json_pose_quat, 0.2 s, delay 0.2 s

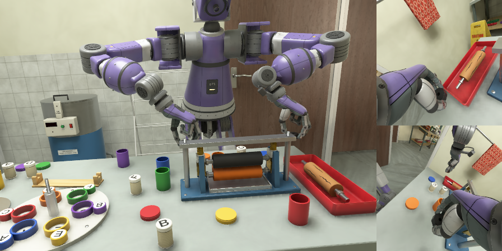R 388 -145 903, 0 0 -100, 12 99 0, 26, tips 15 26 124, 24 66 125, 6 68 125, -10 43 56. L 390 227 905, 0 0 -100, -41 -91 0, 26, tips 14 -26 124, 23 -67 125, 6 -68 125, -10 -43 55. Base. Camera 1190 -167 1190, -96 4 -28, 6 100 -5
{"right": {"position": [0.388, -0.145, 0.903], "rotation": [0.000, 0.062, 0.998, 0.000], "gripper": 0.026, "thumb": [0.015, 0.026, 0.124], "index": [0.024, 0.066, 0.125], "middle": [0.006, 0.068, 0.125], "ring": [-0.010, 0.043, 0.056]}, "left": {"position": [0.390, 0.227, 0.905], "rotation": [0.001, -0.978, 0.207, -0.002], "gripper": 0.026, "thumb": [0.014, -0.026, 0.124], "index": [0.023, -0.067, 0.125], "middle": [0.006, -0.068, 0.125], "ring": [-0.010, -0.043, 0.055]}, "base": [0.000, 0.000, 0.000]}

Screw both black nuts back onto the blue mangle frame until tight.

{"right": {"position": [0.404, -0.145, 0.923], "rotation": [0.000, -0.097, 0.995, 0.000], "gripper": 0.011, "thumb": [0.015, 0.043, 0.120], "index": [0.023, 0.058, 0.122], "middle": [0.006, 0.060, 0.122]}, "left": {"position": [0.409, 0.216, 0.927], "rotation": [0.001, -0.994, 0.111, -0.001], "gripper": 0.011, "thumb": [0.014, -0.037, 0.122], "index": [0.023, -0.062, 0.124], "middle": [0.006, -0.062, 0.123]}}
